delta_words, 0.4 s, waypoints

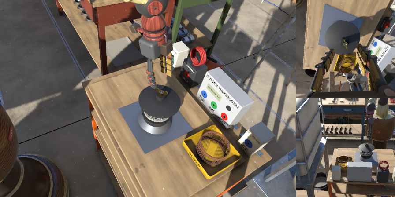R 95 529 522, 22 97 5, 61 -18 77, 62. Camera 1580, 8 78 62, 99 -10 0

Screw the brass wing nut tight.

R left 40 up 26 near 9 tipaway 3 tipright 12 open 53
